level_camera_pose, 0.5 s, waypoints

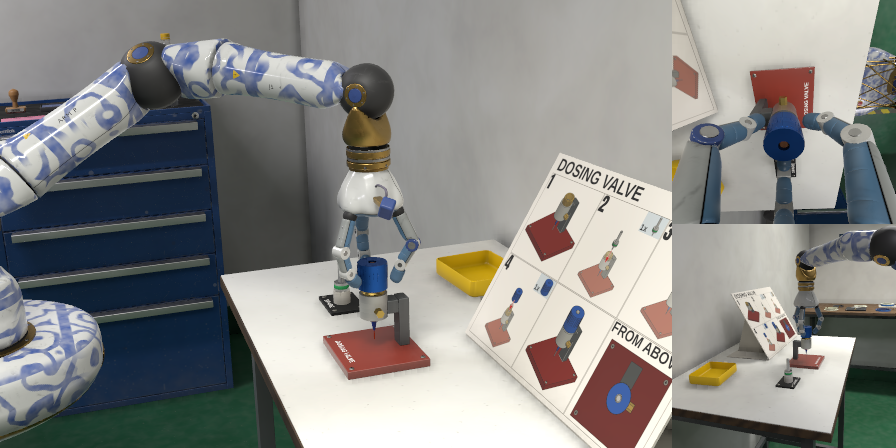R 35 404 1133, 0 100 0, -95 0 31, 50, tips 0 -33 147, 29 16 147, -28 16 146. Camera 1351, -1 28 96, 100 4 0
R509601533500600500405500531050t500500500i500500500m500500500

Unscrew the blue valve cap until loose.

R509601533499600500404499529040t500505500i495498500m504498500
